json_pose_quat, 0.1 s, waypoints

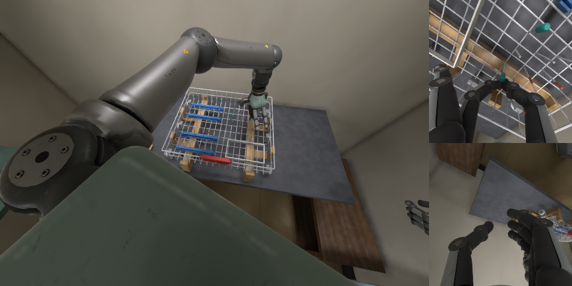R 496 -452 265, 46 45 -77, -81 57 -16, 25, tips 0 -22 145, 23 20 147, 0 21 146, -23 20 147. L 663 143 159, -5 -9 -99, 62 78 -10, 0, tips 0 8 142, 23 -93 137, 0 1 142, -23 -97 134. Base. Camera 117 32 733, 44 29 -85, 54 -84 -1
{"right": {"position": [0.496, -0.452, 0.265], "rotation": [0.331, -0.457, 0.821, 0.089], "gripper": 0.025, "thumb": [0.000, -0.022, 0.145], "index": [0.023, 0.020, 0.147], "middle": [0.000, 0.021, 0.146], "ring": [-0.023, 0.020, 0.147]}, "left": {"position": [0.663, 0.143, 0.159], "rotation": [0.012, -0.328, -0.943, 0.049], "gripper": 0.000, "thumb": [0.000, 0.008, 0.142], "index": [0.023, -0.093, 0.137], "middle": [0.000, 0.001, 0.142], "ring": [-0.023, -0.097, 0.134]}, "base": [0.000, 0.000, 0.000]}

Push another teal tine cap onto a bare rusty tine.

{"right": {"position": [0.494, -0.451, 0.266], "rotation": [0.331, -0.459, 0.820, 0.087], "index": [0.023, 0.021, 0.146], "middle": [0.000, 0.020, 0.146]}, "left": {"position": [0.659, 0.147, 0.157], "rotation": [0.017, -0.326, -0.944, 0.050], "thumb": [0.000, 0.009, 0.145], "index": [0.023, -0.102, 0.129], "middle": [0.000, -0.004, 0.147], "ring": [-0.023, -0.102, 0.129]}}
